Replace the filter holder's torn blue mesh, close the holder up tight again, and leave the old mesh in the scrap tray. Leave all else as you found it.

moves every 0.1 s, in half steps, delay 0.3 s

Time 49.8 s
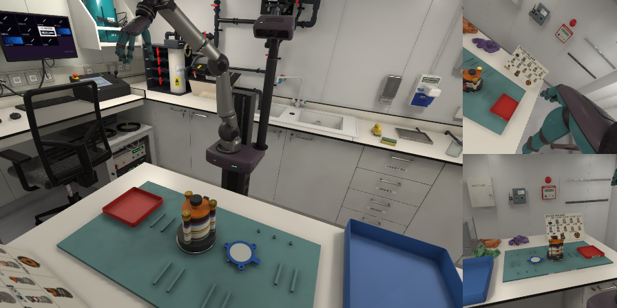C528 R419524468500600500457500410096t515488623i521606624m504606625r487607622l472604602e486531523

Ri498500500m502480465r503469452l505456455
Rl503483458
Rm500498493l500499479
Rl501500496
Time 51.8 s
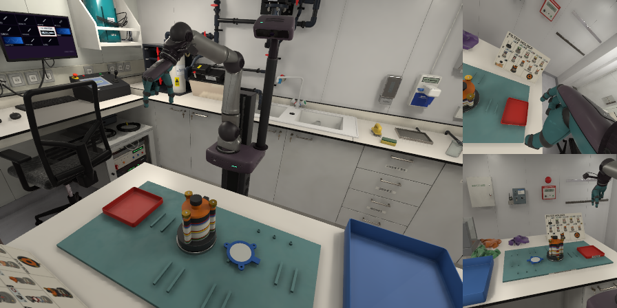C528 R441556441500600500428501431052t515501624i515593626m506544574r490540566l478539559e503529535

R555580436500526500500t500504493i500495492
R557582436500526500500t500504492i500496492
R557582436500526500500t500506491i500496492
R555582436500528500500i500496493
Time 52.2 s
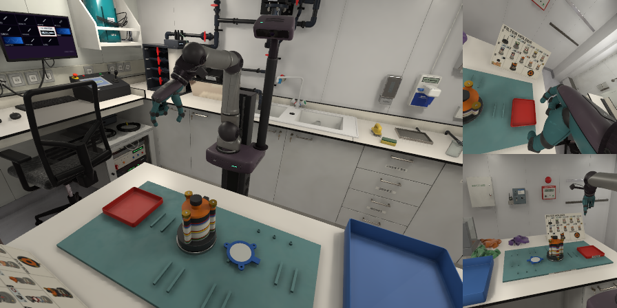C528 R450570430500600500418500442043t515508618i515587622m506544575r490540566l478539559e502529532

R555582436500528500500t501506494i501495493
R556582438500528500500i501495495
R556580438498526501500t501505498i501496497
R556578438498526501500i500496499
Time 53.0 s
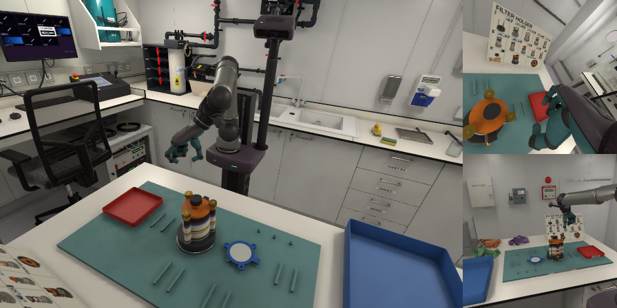C528 R469597409500600500405500470025t517519606i516575607m506544575r490540566l478539559e497533510

R505508496t500497500i500500501m500500501r500500501l500500501
Rt500497501i499502502
Ri499505502m500500502
Rt500498501
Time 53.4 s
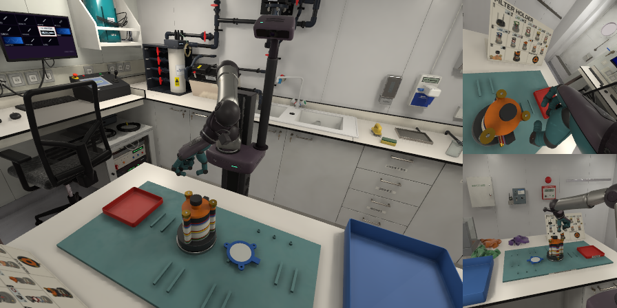C528 R473604403500600500403500477016t516525605i517568606m506544573r490540565l479539559e497536500

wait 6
R498496505
R498496507
hold
hold
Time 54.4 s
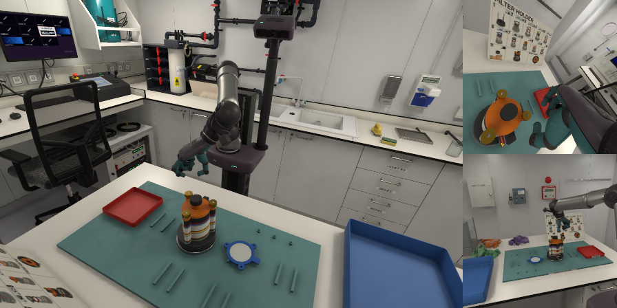C528 R473604403500600500403500477022t516522607i517573608m506544574r490540566l479539559e497536500

hold
R496512501509512501500
R494526500520524503500t500501500i500499500
R490550497536544504500
R486564497548556503500
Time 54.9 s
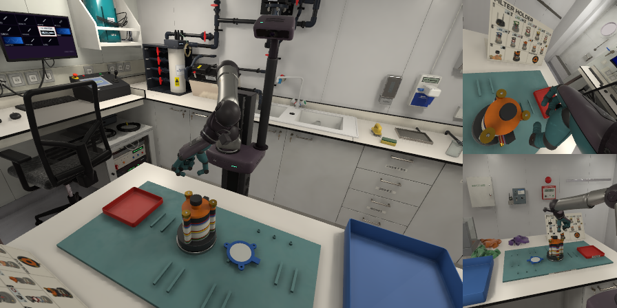C528 R473604404500600500403500477022t516522607i517573608m506544574r490540566l479539559e497536500

R489564498548556501500
R492554501540546500500
R495532504525528499500
hold
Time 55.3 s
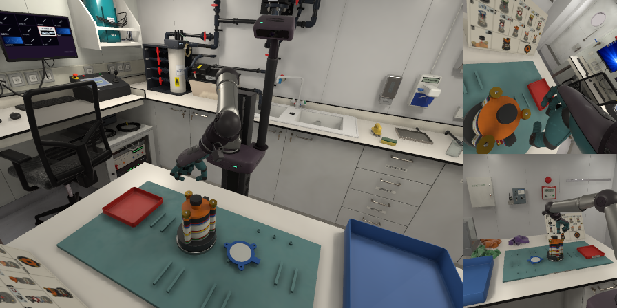C528 R472610403500599516400501497021t517522607i517572608m506544574r490540566l479539559e497544486

hold
hold
hold
hold
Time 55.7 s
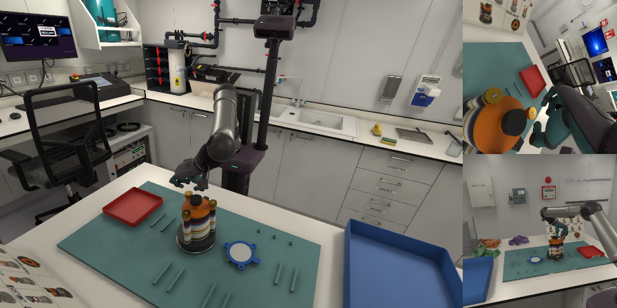C528 R471617404506594533401500517020t517522607i517572608m506544574r490540566l479539559e497554473

hold
R499510503
R500522500i500499500
R499532498t500502499i500497499m500500499r500500499l500500499
R499534498497500499500t500501500i500499500m501500500r500500501l501500500
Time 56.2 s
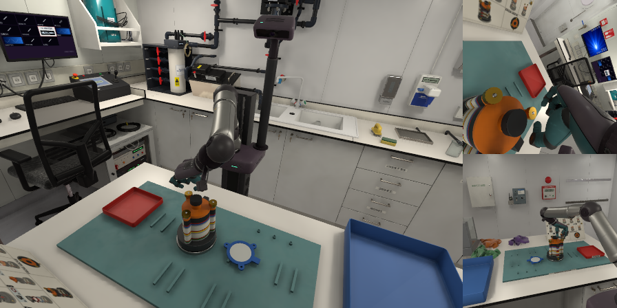C528 R471617404506594534402500517020t517522607i517572608m506544574r490540566l479539559e497555472

R498524501r500500501
R499512503t500499500r500500501l500500501
Ri500501500
Rt501505500i501494500m499500500
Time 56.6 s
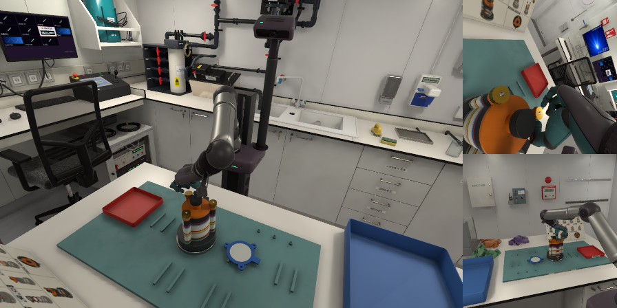C528 R471622403506594533402500517018t516524606i517570607m506544574r490540566l479539559e497556471

Rt501511500i501488500
Rt501511500
Rt500506500i500500499
Rt501506496i502491494m500500498r500500498l501500499
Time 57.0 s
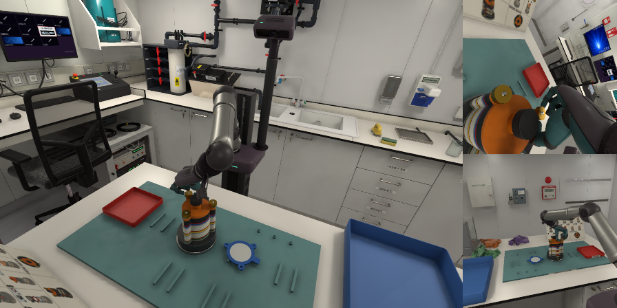C528 R471623403506594533402500517015t517525606i517568608m506543574r490540567l478539560e497556471

Rt502516490i504481487m500500497r500500497l501500497
R497500503500496500500t503522486i506475483m500500497
R499498503500484500500i505476484m500500497r500500497l501500497e493492509
R499500503500468500500t502526485i504474483m500500497r500500497l501500498
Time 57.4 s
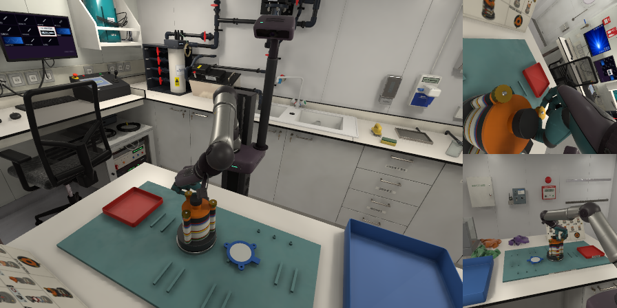C528 R471623403506594533402500517010t517530606i518565608m506543573r490540566l479539559e497556471

R499498503500456500500m500500497r500500497l501500498
R499498503500452500500i506473482m500500497r500500497l500500498
R497500503500450500500m500500497r500500497l500500498
R496500501500448500500
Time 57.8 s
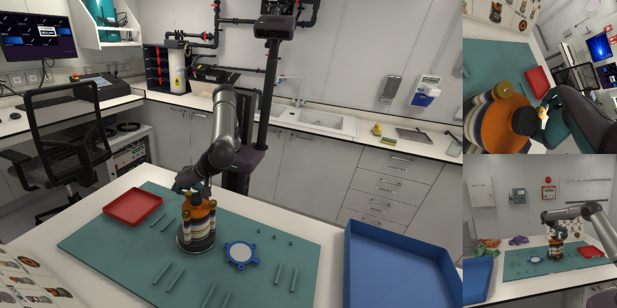C528 R471623403503594534400500507010t519530606i518565608m506544569r490540562l479539556e496555473

R496500501500448500500m501500497r500501497l500501498
R496500501500448500500
R496500501498448501500
R498500501498448501500i506472480m500501498r499501499l500501499
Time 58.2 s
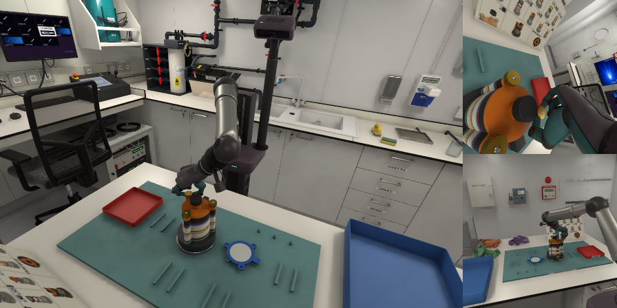C528 R471623404494594533402501480009t522530605i517565609m506544566r490540559l479539553e496549479

R498500501498448501500
R498500501500448500500t497524486r500501499l500501499
R496500501501448502500
R496500501500448500500
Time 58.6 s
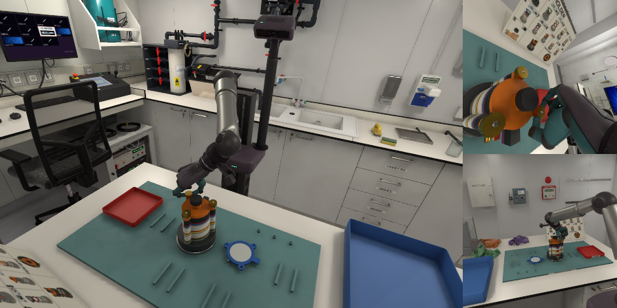C528 R470623403485594530412501453009t521530606i517565609m507544563r490541557l479541552e496544486

R497500503500448500500t501525485r499502499
R497500503500450500500
R497500503500450500500
R497500503500450500500
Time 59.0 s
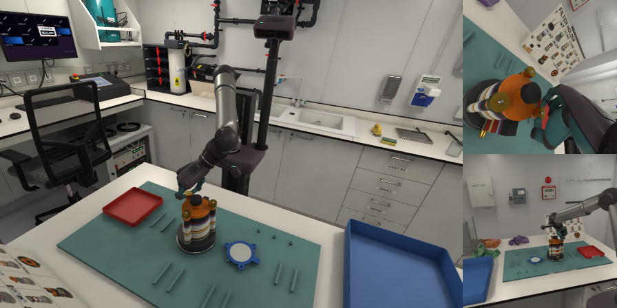C528 R470623403476594524429501429010t518530607i518565609m507545563r490542556l478542551e494540493

R496500501500450500500
R496500501500450500500
R496500501500450500500
R496500501499452498500
